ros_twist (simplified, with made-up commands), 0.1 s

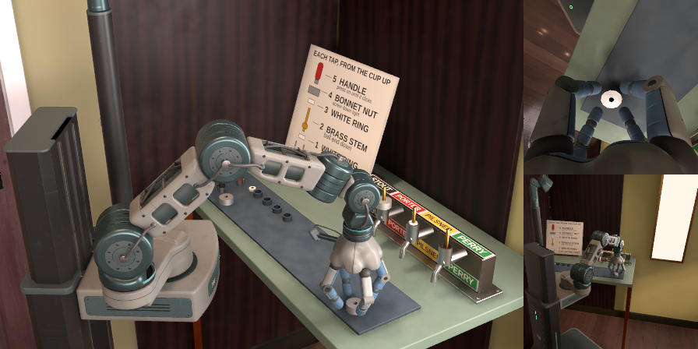R 483 -67 38, 0 0 -100, 94 33 0, 50, tips 0 -34 157, 35 0 157, 0 35 158, -35 0 157. Base. Camera 382 -1356 1011, -6 88 -46, 100 6 -2

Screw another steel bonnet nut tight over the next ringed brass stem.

twist: {linear: {x: 0.002, y: 0.004, z: -0.026}, angular: {x: 0.00, y: 0.00, z: 0.00}}
gripper: {position: 0.050}
thumb: {thumb_x: 0.000, thumb_y: 0.000, thumb_z: 0.000}
index: {index_x: 0.000, index_y: 0.000, index_z: 0.000}
middle: {middle_x: 0.000, middle_y: 0.000, middle_z: 0.000}
ring: {ring_x: 0.000, ring_y: 0.000, ring_z: 0.000}
cmd_vel: {linear: {x: 0.000, y: 0.000}, angular: {z: 0.00}}
